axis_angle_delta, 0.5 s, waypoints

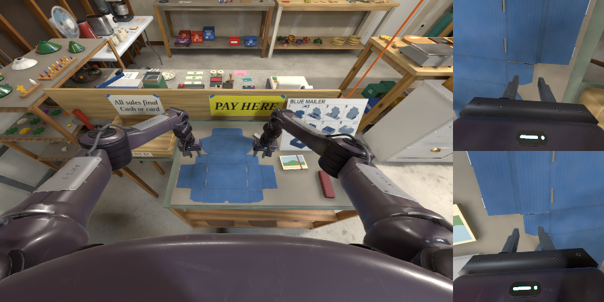R 589 -182 64, 0 11 -99, 1 99 11, 40. L 591 174 64, 0 -10 -99, 1 99 -10, 40. Base. Head 0 55. Camera 129 0 772, 57 0 -82, 0 -100 0

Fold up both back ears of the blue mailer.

right position: 0.1 0.4 -2.7; rotation: -0.97 -0.11 0.20 0.5
left position: 0.2 -0.3 -2.7; rotation: 0.10 -0.85 -0.52 0.1
base: 0.0 0.0 0.0
